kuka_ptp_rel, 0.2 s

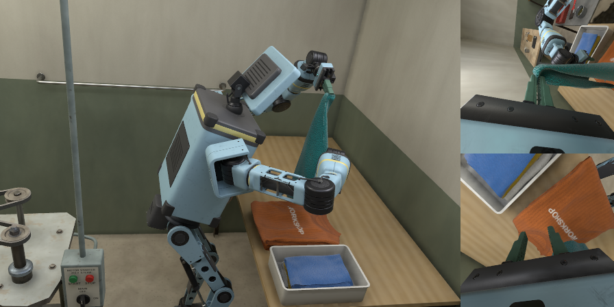R joints 123 54 -100 117 98 -88 1, 427 -248 1031, -1 -1 -100, -87 49 1, 42. L joints 115 9 -36 82 104 -78 81, 444 -66 1430, -2 -93 -37, 1 37 -93, 4. Torso joints 462. Base. Camera -327 -1541 1981, 23 85 -47, 97 -20 11

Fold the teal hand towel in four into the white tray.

R: PTP_REL {A1 -0.02, A2 -0.06, A3 -0.01, A4 -0.09, A5 0.00, A6 0.00, A7 -0.03}
L: PTP_REL {A1 -0.02, A2 0.00, A3 0.01, A4 -0.08, A5 0.02, A6 -0.02, A7 -0.08}
L: GRIP(0.0)
SET_base({forward 6.1, left 34.7, turn_left 0.00})
